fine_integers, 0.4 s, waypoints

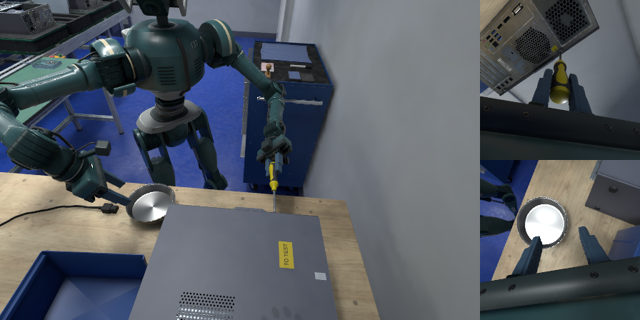R 436 -375 1083, 9 50 -86, 98 -18 0, 57. L 609 0 1052, 69 -72 1, 48 46 75, 24. Camera 927 -429 1576, -54 50 -68, 65 76 4
43618,-37535,108282,-21079,-17576,-5793,5687,60949,28,105213,11518,10593,257,2425

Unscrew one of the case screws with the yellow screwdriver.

43642,-37568,108251,-21194,-17481,-5781,5687,61030,-204,105291,5353,14902,-7045,23
